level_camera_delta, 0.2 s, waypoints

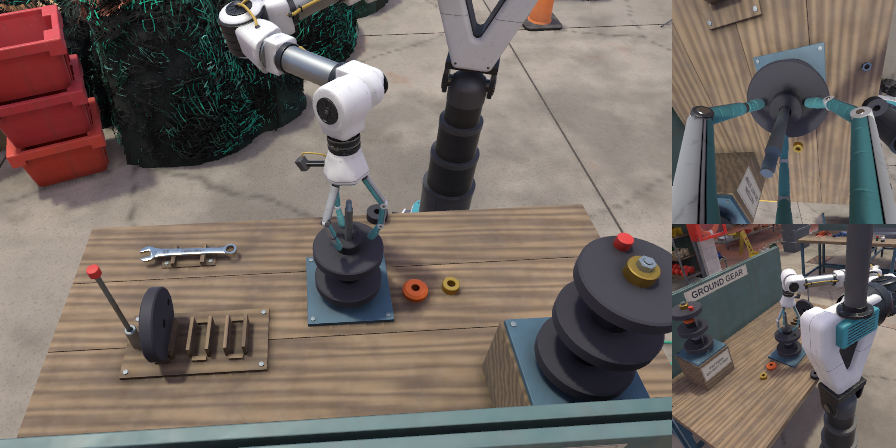R 22 779 701, 6 99 -14, 60 8 79, 69, tips 0 -41 199, 37 21 200, -35 20 200. Base. Camera 971, -1 73 68, 100 1 0

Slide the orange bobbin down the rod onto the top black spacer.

R529468497500505500501t500498500i499500499m500500500 B500500500
